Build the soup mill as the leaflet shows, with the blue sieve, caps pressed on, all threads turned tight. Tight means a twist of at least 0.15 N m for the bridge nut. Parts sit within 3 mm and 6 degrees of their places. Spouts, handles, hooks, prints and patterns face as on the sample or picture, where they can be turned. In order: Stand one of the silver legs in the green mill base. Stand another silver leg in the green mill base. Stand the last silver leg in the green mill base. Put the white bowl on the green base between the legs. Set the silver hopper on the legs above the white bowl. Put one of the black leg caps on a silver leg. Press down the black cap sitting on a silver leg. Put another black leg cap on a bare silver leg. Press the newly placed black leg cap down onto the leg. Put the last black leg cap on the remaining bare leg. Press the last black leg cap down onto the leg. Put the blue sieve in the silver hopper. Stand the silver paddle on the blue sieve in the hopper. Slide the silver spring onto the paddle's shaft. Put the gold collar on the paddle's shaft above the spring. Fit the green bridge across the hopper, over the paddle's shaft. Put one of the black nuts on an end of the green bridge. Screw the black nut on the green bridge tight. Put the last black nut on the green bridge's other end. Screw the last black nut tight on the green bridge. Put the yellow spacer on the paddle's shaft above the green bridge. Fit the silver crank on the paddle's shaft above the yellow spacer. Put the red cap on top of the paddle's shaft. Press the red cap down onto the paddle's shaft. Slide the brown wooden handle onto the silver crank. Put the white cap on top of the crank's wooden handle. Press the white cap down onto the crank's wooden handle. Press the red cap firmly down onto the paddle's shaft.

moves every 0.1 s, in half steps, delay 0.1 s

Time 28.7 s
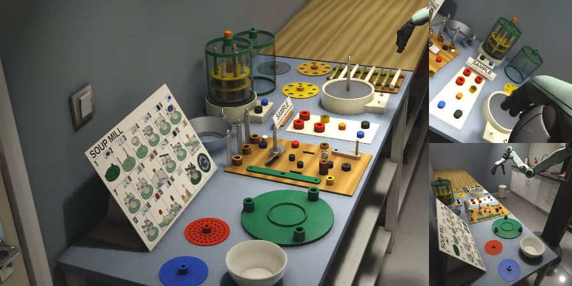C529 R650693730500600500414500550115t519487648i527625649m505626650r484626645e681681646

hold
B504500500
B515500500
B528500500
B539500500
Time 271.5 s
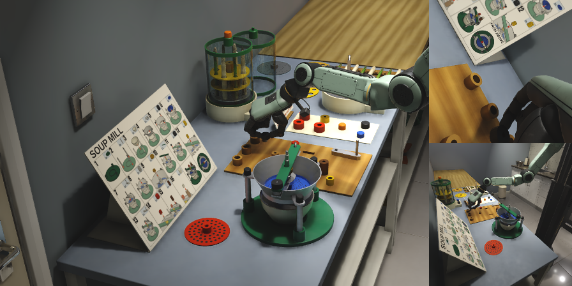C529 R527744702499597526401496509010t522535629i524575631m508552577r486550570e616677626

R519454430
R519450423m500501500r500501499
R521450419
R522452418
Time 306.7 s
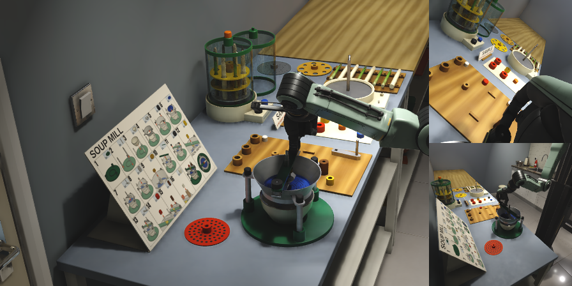C529 R543718639501600503531497595009t522536628i524575631m508553576r487551567e619686592

Rt500499500i501500500r500499500
R501500502498494501500i500501500r500499500
R501500502498468501500t500499500
R501500502500442500500t500499500i500501500
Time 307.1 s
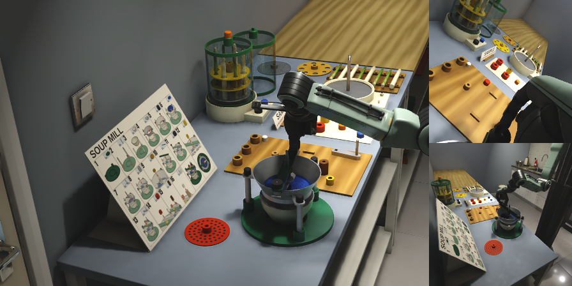C529 R543718639500600503526497596012t522534629i524577631m508553576r487550567e619686592

R501500502500428500500t500498500i500502500
R501498502500426500500t500496500i500503500
R500498503501428502500t500497499i500503499
R497500502500430503500t500499499m500499503r500499503
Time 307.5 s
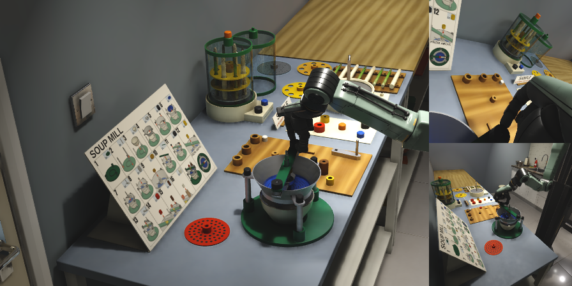C529 R543718640500600502473498596016t522531629i524579631m508553576r487550567e633690591

R498500501500434503500t500501500m500500507r500499506
R498500501501438502500i499500500m500498509r500498509
R498500501501440502500m499499508
R498500501498442501500m499500506r500499506
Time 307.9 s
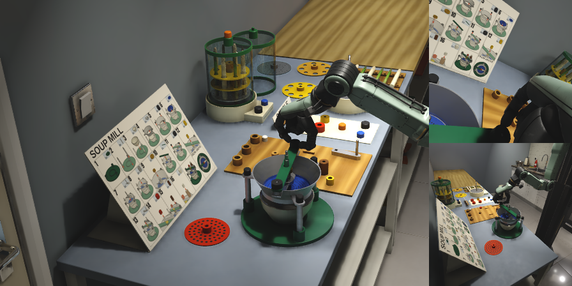C529 R543718640499600502430497572016t522531629i523581630m508552584r487549575e642691590

R498500501498444501500
R497500502498446501500m500501502
R498500501498444501500
R497500500500442500500m500500501r500500501
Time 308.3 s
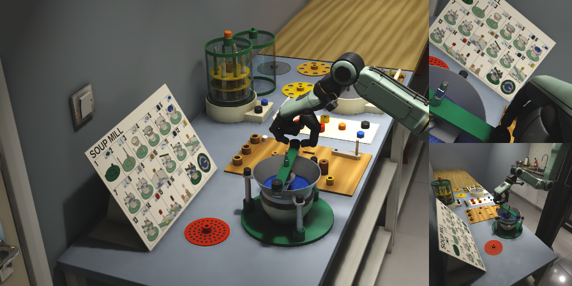C529 R542718640498600501407498536016t522532629i523581630m508552589r487548579e643691592

R497500500500440500500
R498500501498436501500
R498500501498432501500
R497500500500430500500
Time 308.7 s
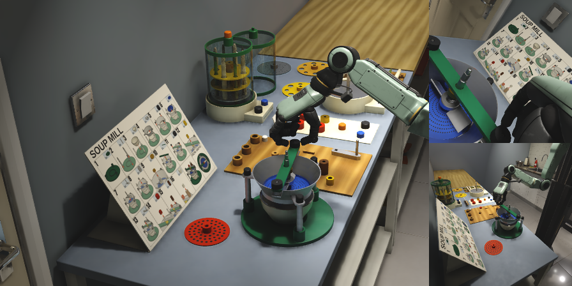C529 R542718640497600500401497488016t522532629i523581630m508552589r487548580e638690597

R497500500499428498500
R499500498499426498500
R498500497499426498500
R498500497499432498500
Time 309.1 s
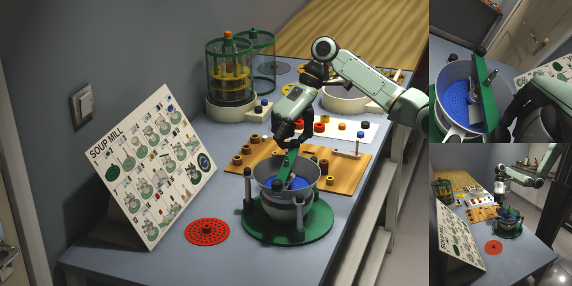C529 R541718640497600498423497437016t522532629i523581630m508552589r487548580e627686608

R499498498499458498500
hold
hold
R502500499
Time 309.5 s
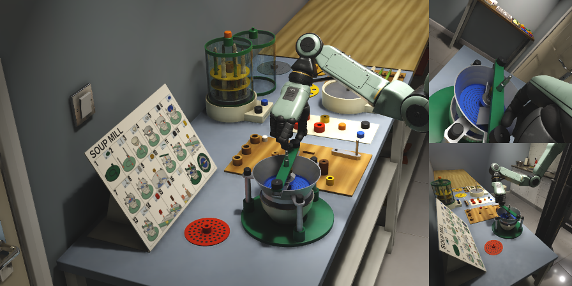C529 R541718640498600497441497419016t522532629i523581630m508552589r487548580e619682615

hold
hold
R498504501t500504500i500497500
R500504500t500505500i501495500
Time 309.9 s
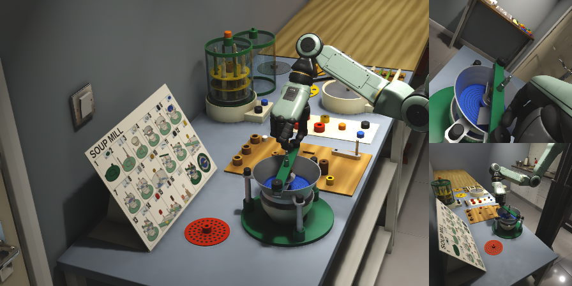C529 R541718640499600497441497419016t522532629i523581630m508552589r487548580e619682615

hold
Rt500498500i501495500
Rt500500499i500498499
R500502500500506500500t501505497i501495497m500500497r500501497
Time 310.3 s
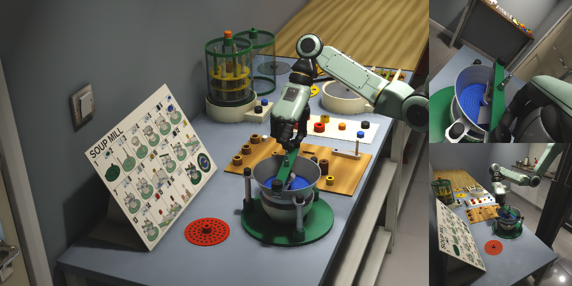C529 R541719640499600497441497419012t522533629i524576631m508552589r487548580e619682615

R500502500502532499500t501511496i501492496m500500496r500500496
R501500502502560499500i501492496
R504498502501572502500t501511497i501490497m500500496r500500497
R504498502501572502500m500500496r500500497
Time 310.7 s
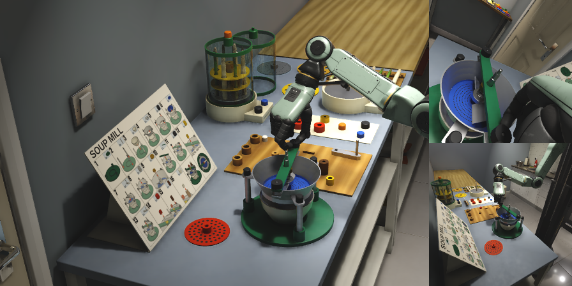C529 R541719640499600498419498441009t522535628i524575630m508552585r487548576e624685610

R503500500501572502500i502490496r500500497
R501500502500572500500t502511496m500500496r500501497
R503500500500570500500r500501497
R503500500503566500500m501500496r500501497
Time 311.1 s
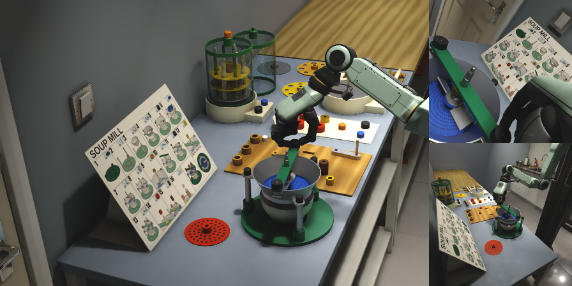C529 R542719640498600499400498493009t522536629i524575630m508552581r487549572e636690599

R502500499503562500500
R502500499501560502500m500501497r500501497
R502500499500556500500
R502500499502554499500
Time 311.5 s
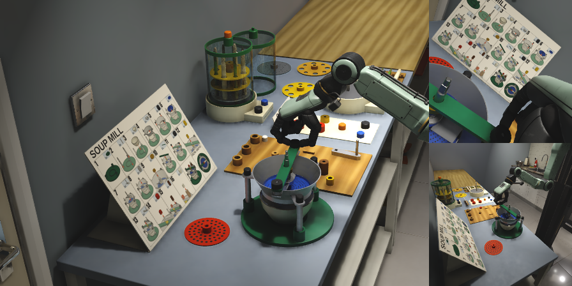C529 R542719640497600500408497540009t522536629i524575630m508553577r487550569e643691592

R502500499502556499500m500501499r500502499
R502500499500556500500
R502500499500558500500
R502500499500560500500
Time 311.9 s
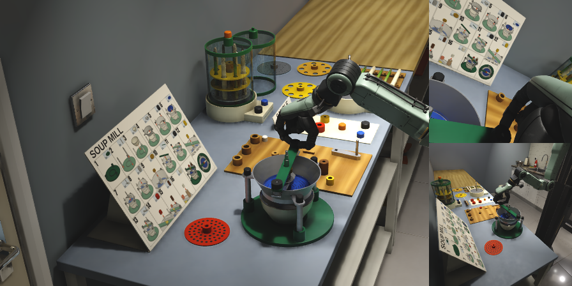C529 R543719640498600502433497574010t522536629i524575630m508554576r487552567e643691590

R502500499500564500500
R500500497499568498500
R500500497499570498500
R500500497500572497500
